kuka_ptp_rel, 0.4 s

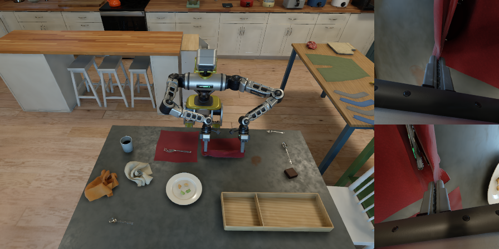R joints 90 7 -115 104 -130 74 20, 439 24 42, 54 1 -84, 84 1 54, 2. L joints 83 70 -110 126 38 -57 -15, 433 276 44, 54 1 -84, -84 -1 -54, 3. Torso joints 354. Base. Camera 1450 -19 1210, -73 -6 -68, -7 100 -1

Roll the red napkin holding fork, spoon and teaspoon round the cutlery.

R: PTP_REL {A1 -1.28, A2 -0.77, A3 -1.88, A4 1.52, A5 -4.80, A6 1.59, A7 4.03}
R: GRIP(3.6)
L: PTP_REL {A1 -3.40, A2 0.90, A3 -0.78, A4 1.54, A5 -8.67, A6 1.03, A7 5.08}
L: GRIP(3.7)
